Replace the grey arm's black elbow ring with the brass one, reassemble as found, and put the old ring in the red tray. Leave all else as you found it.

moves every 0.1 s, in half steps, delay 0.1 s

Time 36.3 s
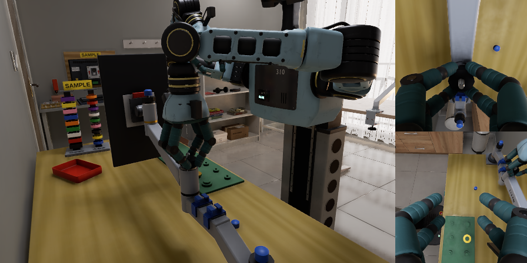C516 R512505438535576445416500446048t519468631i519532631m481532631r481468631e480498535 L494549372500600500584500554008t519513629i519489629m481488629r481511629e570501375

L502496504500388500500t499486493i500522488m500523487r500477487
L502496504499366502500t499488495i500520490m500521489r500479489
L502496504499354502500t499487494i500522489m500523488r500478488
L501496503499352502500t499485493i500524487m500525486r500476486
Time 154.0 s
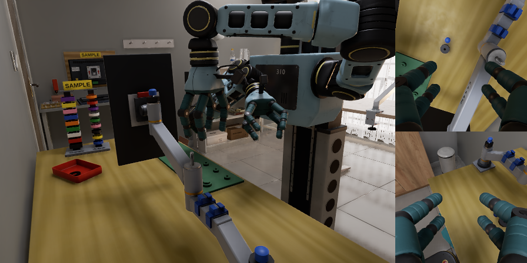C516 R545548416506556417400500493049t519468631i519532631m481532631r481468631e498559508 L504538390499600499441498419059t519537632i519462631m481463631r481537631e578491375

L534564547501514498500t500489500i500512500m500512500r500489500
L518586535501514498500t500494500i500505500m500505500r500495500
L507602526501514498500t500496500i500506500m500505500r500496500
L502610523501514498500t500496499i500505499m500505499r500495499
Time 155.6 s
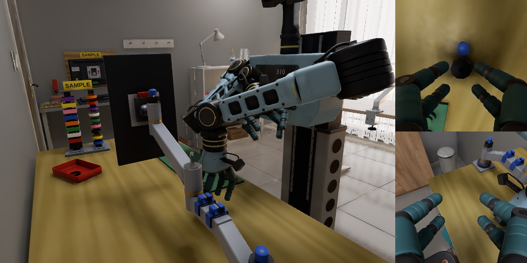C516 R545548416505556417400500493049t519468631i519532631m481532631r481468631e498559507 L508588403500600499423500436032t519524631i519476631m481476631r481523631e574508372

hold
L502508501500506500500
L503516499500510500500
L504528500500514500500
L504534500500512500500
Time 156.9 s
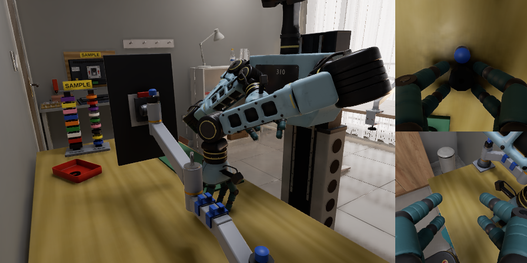C516 R544548416505556417400500493049t519468631i519532631m481532631r481468631e498559508 L509596403500600500419500442027t519521631i519478631m481478631r481521631e572512372

Lt500495500i500505500m500505500r500495500
Lt500499500i500502500m500502500r500498500
Lt500491497i500512495m500512495r500488495
Lt500499500i500503500m500503500r500498500
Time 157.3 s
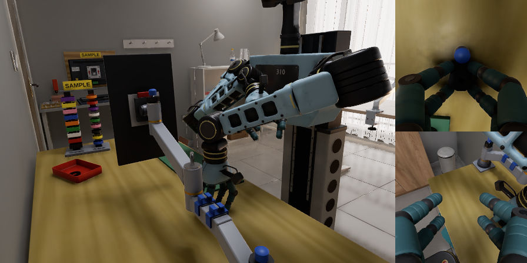C516 R544548416505556417400500493049t519468631i519532631m481532631r481468631e498559508 L509596403500600500419500442016t519516631i519483631m481483631r481517631e572512372

Lt500495498i500509497m500510497r500491497
Lt500489495i500518492m500518492r500482492
Lt500485494i500523489m500523489r500477489
Lt500488495i500519491m500519491r500480490
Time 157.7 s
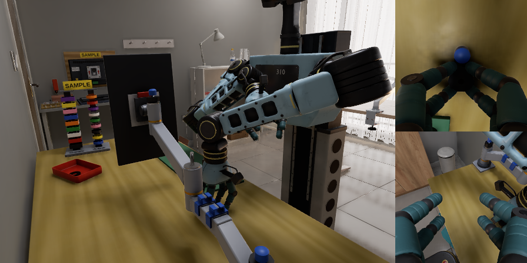C516 R544548416505556417400500493049t519468631i519532631m481532631r481468631e498559508 L509596403500600500419500442009t519512629i519487630m481487630r481513630e572512372

Lt500490496i500517492m500517492r500482492
Lt500492497i500515493m500515493r500484493
Lt499493497i500514494m500513494r500485494
Li500513494r500486494
Lt499494497i500512495m500511495r500487494
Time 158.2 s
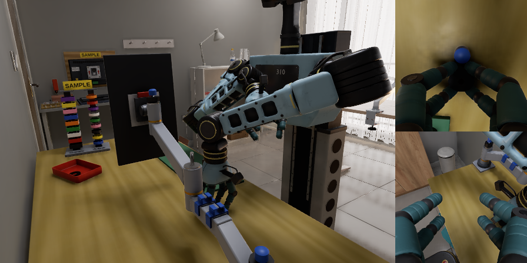C516 R544548416505556417400500493049t519468631i519532631m481532631r481468631e498559508 L509596403500600500419500442008t519512629i519487630m481488630r481513630e572512372

Li500511495
Li500512495
Lt500492497i500514494m500514494r500485493
Lt500490496i500517492m500517492r500482491
L502492501
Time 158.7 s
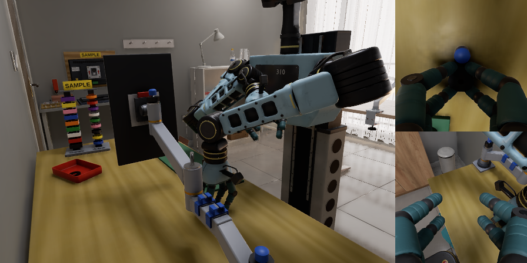C516 R544548416505556417400500493049t519468631i519532631m481532631r481468631e498559508 L509596403500600500419500442009t519512629i519487630m481487630r481513630e572512372

L502484501r500482492
L501472503r500483492
L501462503
L501462503t500491497i500516493m500516493
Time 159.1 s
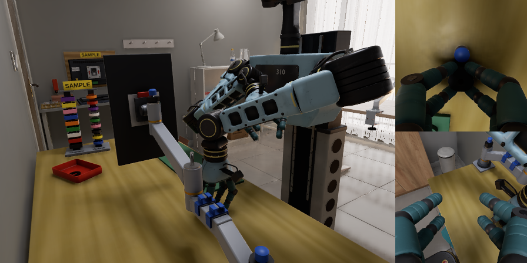C516 R544548416505556417400500493049t519468631i519532631m481532631r481468631e498559508 L509594403500600500419500442008t519512629i519487630m481487630r481513630e573511372

L501468503
L502478501
Lt499492497i500515493m500515493r500485493
Lt499493497i500514494m500514494r500486494
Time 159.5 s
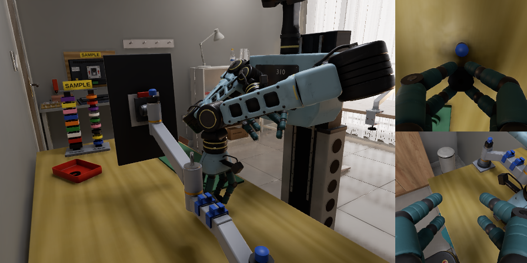C516 R544548416505556417400500493049t519468631i519532631m481532631r481468631e498559508 L509589403500600500419500442008t519512629i519487630m481487630r481513630e574509371

Lt499494498i500513495m500513495
Li500512495m500512495r500487495
hold
L501498503i500511495m500511495r500488495
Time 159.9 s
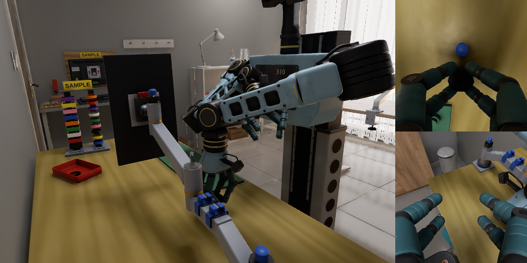C516 R544548416505556417400500493049t519468631i519532631m481532631r481468631e498559508 L509588403500600500419500442009t519512630i519487630m481487630r481513630e574509371

L499492502500496500500t500495498i500511496m500510496
L500484500500490500500i500510496r500489496
L499472497500480500500
L498460496500472500500
L495446492500464500500m500509496
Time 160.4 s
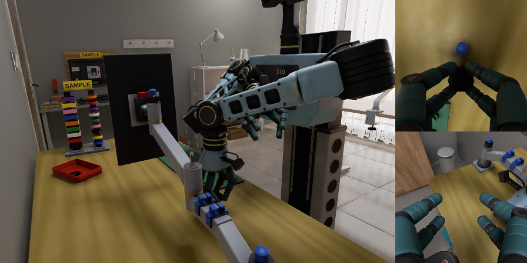C516 R544548416505556417400500493049t519468631i519532631m481532631r481468631e498559508 L509586402500600500421500438009t519513630i519487630m481487630r481513630e575508371

L494436491500456500500e508470503
L495430490500452500500e507466504
L495428490500450500500
L495428490500448500500
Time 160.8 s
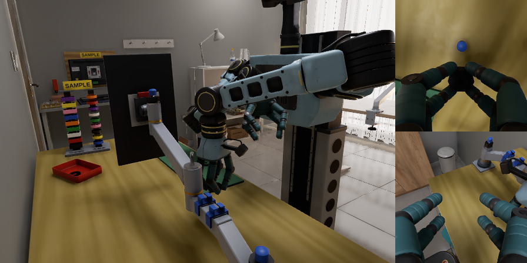C516 R544548416505556417400500493049t519468631i519532631m481532631r481468631e498559508 L508578401500600500437500423009t519513630i519487630m481487630r481513630e576504371

L496428491500448500500
L496428491500448500500
L495426490500450500500
L494428491501450498500
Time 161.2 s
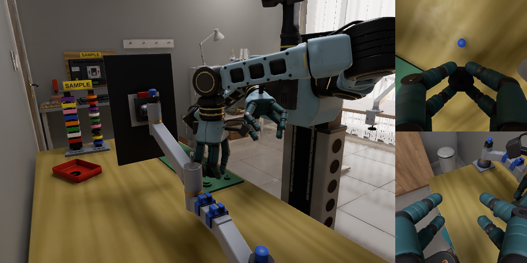C516 R544548416505556417400500493049t519468631i519532631m481532631r481468631e498559508 L507566399500600500461500408009t519513630i519487630m481487630r481513630e578499372

L494428491501450498500
L494428491500448500500
L495428490498448499500
L493430484498448499500
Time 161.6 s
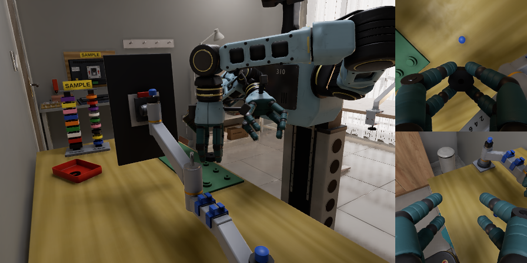C516 R544548416505556417400500493049t519468631i519532631m481532631r481468631e498559508 L506555397500600501487501401009t519513630i519487630m481487630r481513630e579495373

L489436479500450500500
L485444472500450500500
L481450462500450500500
L478456456500448500500
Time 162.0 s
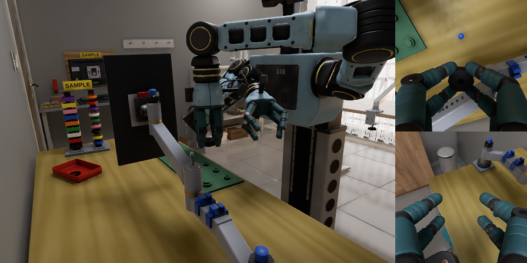C516 R544548416505556417400500493049t519468631i519532631m481532631r481468631e498559508 L504545394500600501515501401009t519513630i519487630m481487630r481513630e578491375

L476460452498448499500
L475462449498448499500e481486519
L475464449497450501500e478486519
L474464448499450502500
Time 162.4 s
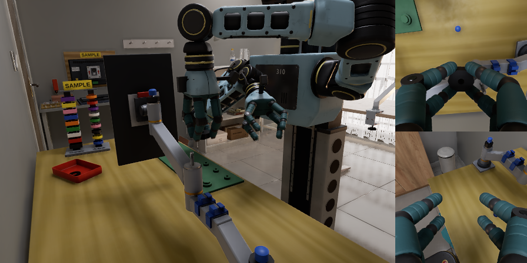C516 R544548416505556417400500494049t519468631i519532631m481532631r481468631e498559508 L501539386501600501542500409009t519513630i519487630m481487630r481513630e576489377

L475464449499450502500
L476466452499452502500
L479470458497458501500
L484476469498468499500
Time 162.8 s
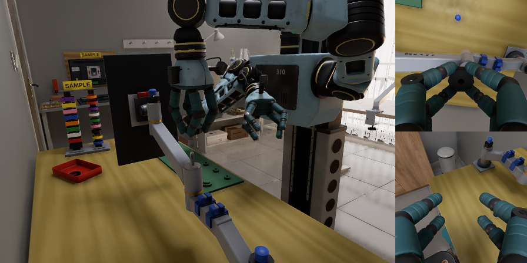C516 R544548416505556417400500494049t519468631i519532631m481532631r481468631e498559508 L496533377500600501565501424009t519513630i519487630m481487630r481513630e572488380

L489482479500478500500
L496490488500486500500
L499494494
hold
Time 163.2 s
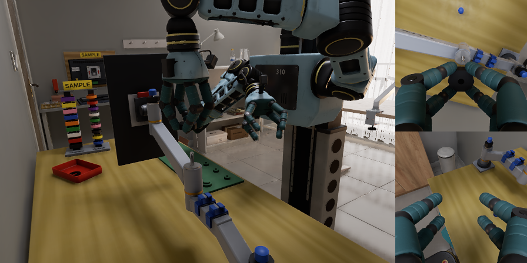C516 R544548416505556417400500494049t519468631i519532631m481532631r481468631e498559507 L494530373500600501576500435009t519513630i519487630m481487630r481513630e569488382

hold
hold
L502508504
L504518505
L506534506497500501500
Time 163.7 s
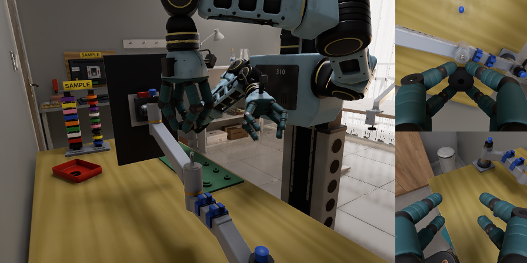C516 R544548416505556417400500493049t519468631i519532631m481532631r481468631e498559508 L494530372500600501577500436009t519513630i519487630m481487630r481513630e569488382

L507546507
L507550507
L507546504
L505538503
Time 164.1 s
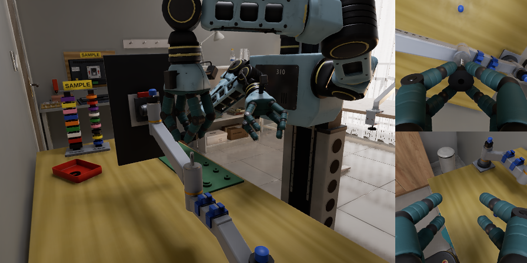C516 R544548416505556417400500493049t519468631i519532631m481532631r481468631e498559508 L495537373500600500577500436009t519513630i519487630m481487630r481513630e571490380

L502528504
L502522504
L502514504
hold
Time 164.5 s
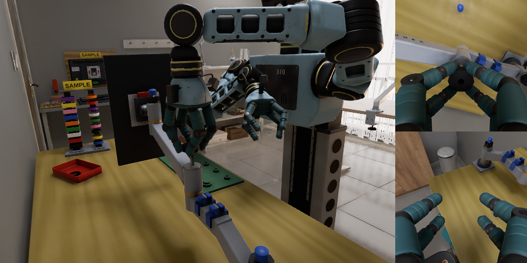C516 R544548416505556417400500493049t519468631i519532631m481532631r481468631e498559508 L495542373500600500577500436009t519512630i519487630m481487630r481513630e571491378

Li501510496m501510497r501488495
Lt499494498i501511496m501510496r501487494
L501498503
hold
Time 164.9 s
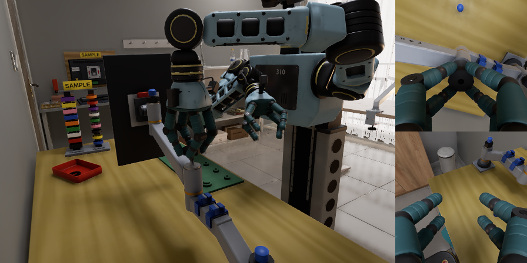C516 R544548416505556417400500493049t519468631i519532631m481532631r481468631e498559508 L495543373500600500577500436009t519512630i519487630m481487630r481513630e572492378

hold
L501506503i501511496m501510496r501488495
L501514503
L502522501
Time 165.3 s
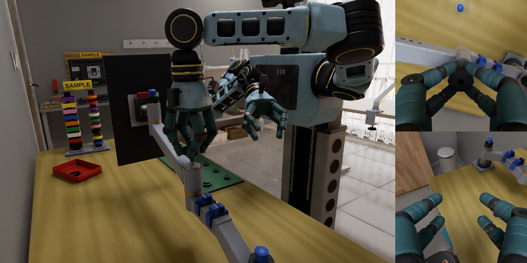C516 R545548416505556417400500493049t519468631i519532631m481532631r481468631e498559508 L495543373500600500577500436009t518512630i519487630m481487630r481513630e572492378

L502524501t500495498i501510496m501510496r501489495
L502522501
L501516503
hold
